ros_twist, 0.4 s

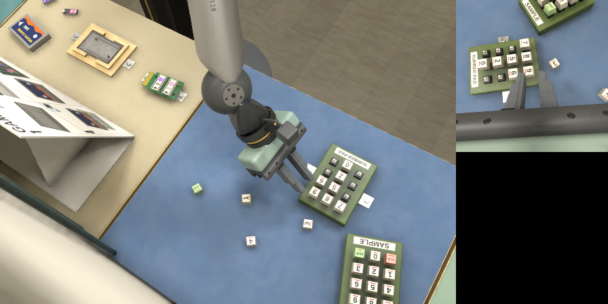R 561 -407 74, 64 -5 -77, -8 -100 0, 17. Base. Camera 673 -671 822, -31 29 -90, 83 54 -11

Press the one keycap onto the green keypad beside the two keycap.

twist: {linear: {x: -0.110, y: -0.049, z: 0.001}, angular: {x: 0.00, y: -0.02, z: -1.01}}
gripper: {position: 0.017}
cmd_vel: {linear: {x: 0.000, y: 0.000}, angular: {z: 0.000}}
